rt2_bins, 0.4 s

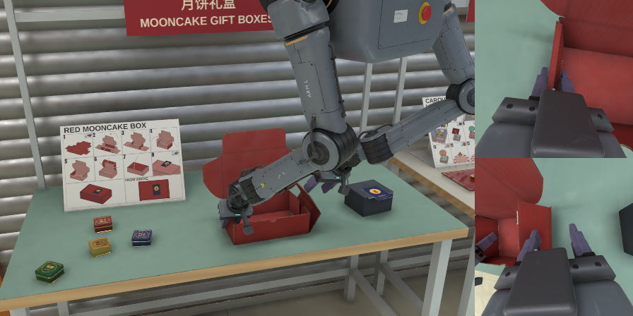R 234 -116 111, 63 0 -78, -28 -94 -22, 60. L 357 155 33, 56 -20 -80, -43 -90 -8, 26. Base. Camera -644 973 775, 70 -60 -37, -65 -76 -1

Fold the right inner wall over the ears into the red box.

0 144 160 114 134 125 132 92 128 128 128 128 128 128 192 128 128 128
